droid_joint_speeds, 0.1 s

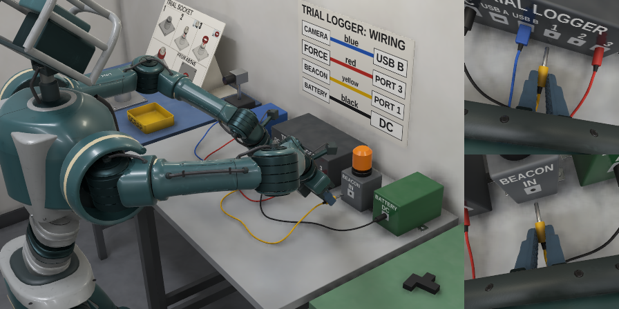R joints 95 38 -116 92 -122 51 73, 605 -201 55, 56 -2 -83, -3 -100 0, 12. L joints 88 7 -106 74 -123 66 83, 604 -4 55, 56 3 -83, 5 -100 -1, 13. Torso joints 406. Base. Camera -324 -1303 1006, 45 75 -49, 84 -54 -6

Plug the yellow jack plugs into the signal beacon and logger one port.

[-0.07, -0.10, 0.02, -0.23, 0.07, -0.07, -0.11, 1.00, -0.04, -0.01, 0.00, -0.11, -0.01, -0.10, -0.09, 1.00, -0.001, 0.000, 0.000, 0.00]
